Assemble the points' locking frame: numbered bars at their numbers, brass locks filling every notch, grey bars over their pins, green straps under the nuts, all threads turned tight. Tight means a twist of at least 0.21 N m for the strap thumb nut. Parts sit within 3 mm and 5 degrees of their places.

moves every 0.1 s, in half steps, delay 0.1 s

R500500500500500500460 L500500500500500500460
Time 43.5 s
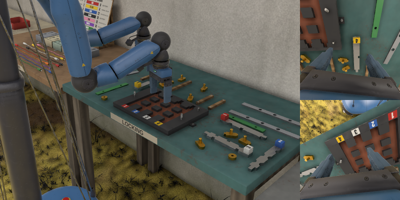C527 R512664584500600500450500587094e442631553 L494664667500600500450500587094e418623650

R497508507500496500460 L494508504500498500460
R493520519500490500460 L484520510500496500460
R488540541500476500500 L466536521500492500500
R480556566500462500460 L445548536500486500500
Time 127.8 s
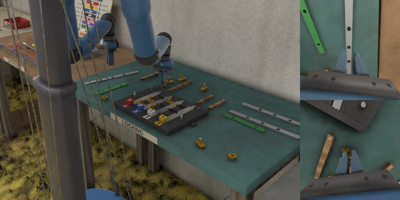C527 R518691676500600500401500517011e498623599 L449675704500600500463500593021e413635635

R500470500
R501448493
R502434478500498500500
R503444454500496500500
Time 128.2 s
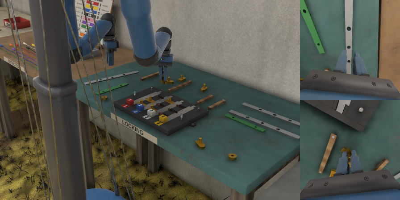C527 R518682675500600500401500517011e498624598 L449675704500600500463500593021e413635635

R507462429500496500500
R511482402499494502500
R512494382497490500500
R511500373498488499500
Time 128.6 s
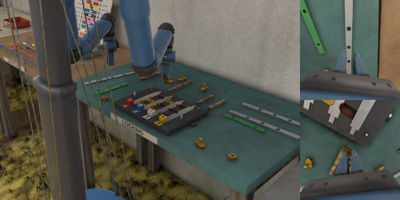C527 R520675657499600500401499512011e496630585 L449675704500600500463500593021e413635635

R511500373500488500500
R512502372500488500500
R514502373497486500500
R514500379497488500500
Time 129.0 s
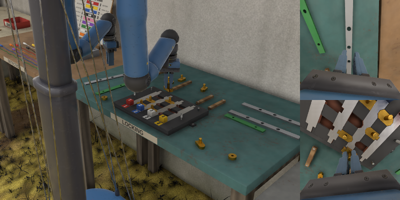C527 R523675629500600501400500503011e489635561 L449675704500600500463500593021e413635635

R517500386498490499500
R511504399498492499500
R504510414498494499500
R502524443
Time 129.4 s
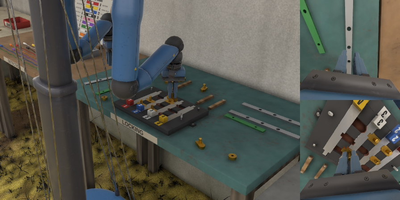C527 R526676605499600500400499495011e478634545 L449675704500600500463500593021e413635635

R501534470
R500532490
R500526497
R500514500
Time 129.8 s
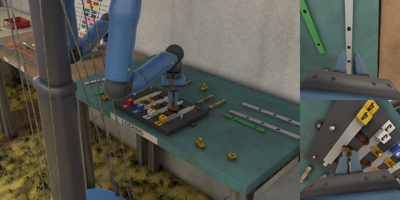C527 R526682599500600500400500494011e473633540 L449675704500600500463500593021e413635635

hold
hold
R500500500
R502504501
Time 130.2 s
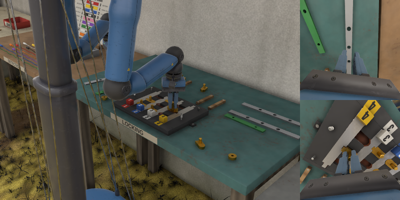C527 R526684599500600500400500494011e472633540 L449675704500600500463500593021e413635635

R502506501
R502506501
R500508500
R500508500
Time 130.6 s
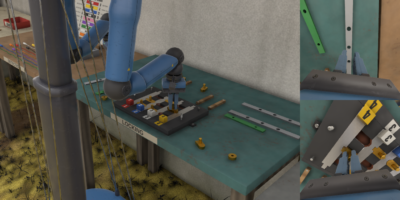C527 R526685599500600499400500494011e472633540 L449675704500600500463500593021e413635635

hold
hold
hold
R499504502
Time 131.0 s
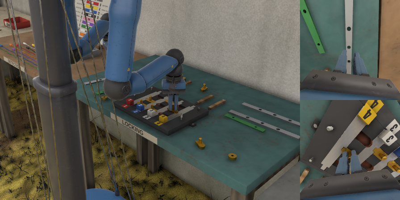C527 R526686599500600500400500495011e472633540 L449675704500600500463500593021e413635635

R499510502501500498510
R500508500
R500504500
hold
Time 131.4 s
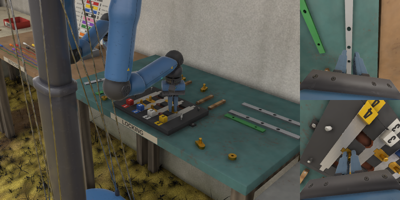C527 R526688599500600500400500495016e472633540 L449675704500600500463500593021e413635635

hold
hold
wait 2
R500486500
R502472501500500500507
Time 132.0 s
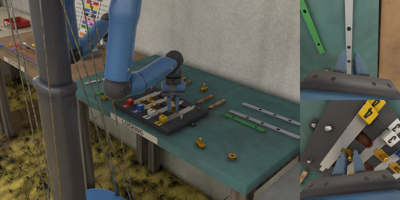C527 R526688599500600500400500495021e472633540 L449675704500600500463500593021e413635635

R507458508
R514452518
R526466538
R538486558499498502500
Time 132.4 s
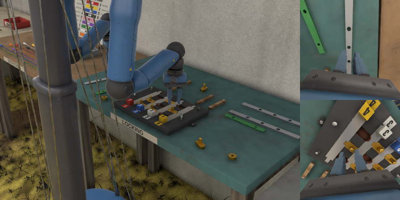C527 R528679602501600500400501495028e474633542 L449674704500600500463500593021e413635635

R550496575499496502500
R559498587500496500500
R564500594500496500500
R564500594500494500500
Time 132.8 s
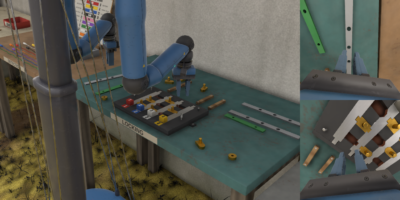C527 R540678620500600499400500492028e488635557 L449675704500600500463500593021e413635635

R562498595503494500500
R562498595503494500500
R564498594501494498500
R562498592501496498500
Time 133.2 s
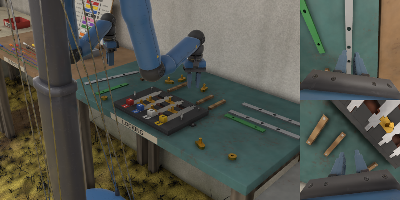C527 R554678641500600500401499487028e503631577 L449675704500600500463500593021e413635635

R559500590500496500500
R555502582
R543510565501498498500
R531522545
